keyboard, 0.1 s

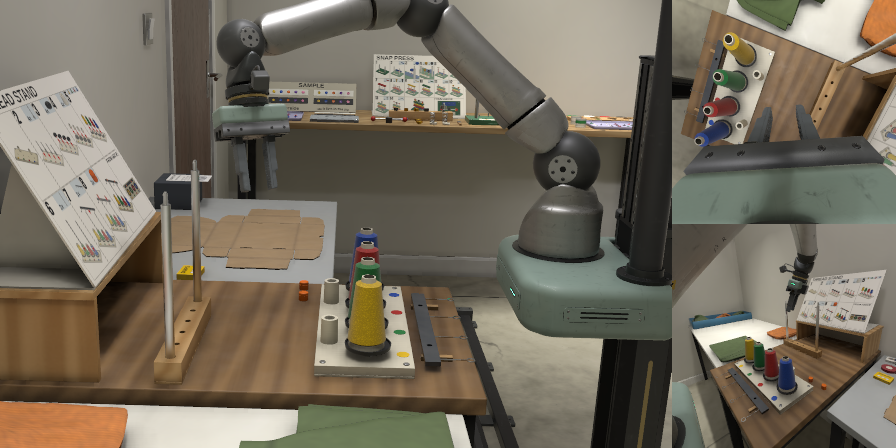R -115 292 1284, 15 94 -30, -90 1 -43, 34. Camera 1353, 1 27 96, 100 -2 0

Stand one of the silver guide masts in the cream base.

> a17 r12 w10 i3 e4 j1
